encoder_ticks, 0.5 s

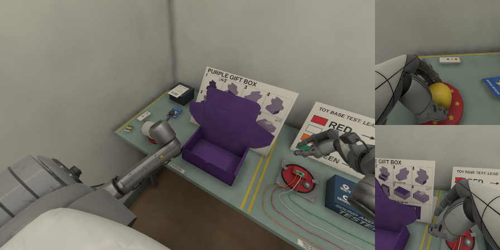R joints 38 47 -43 135 31 -77 95, 572 -80 238, 6 57 -82, 99 -11 0, 10, tips 15 32 135, 16 69 135, 7 47 80, -10 44 71. L joints -1 26 -12 113 -22 -97 124, 516 475 43, 54 11 -83, 19 -98 0, 49, tips 13 -18 134, 25 -82 135, 6 -84 135, -11 -79 131. Torso joints 759. Base. Head 33 46. Camera 122 44 659, 58 38 -72, 54 -84 0
2475,2578,1558,3588,2405,1177,3127,10,15,32,135,16,69,135,7,47,80,-10,44,71,2041,2347,1910,3336,1796,947,3458,49,13,-18,134,25,-82,135,6,-84,135,-11,-79,131,759,0,0,2048,2423,2567

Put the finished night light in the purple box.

2475,2578,1558,3588,2404,1177,3127,11,15,31,135,16,70,136,6,47,79,-10,43,71,2066,2362,1926,3391,1816,879,3421,32,14,-40,130,24,-69,133,6,-76,134,-11,-77,131,759,0,0,2048,2423,2567
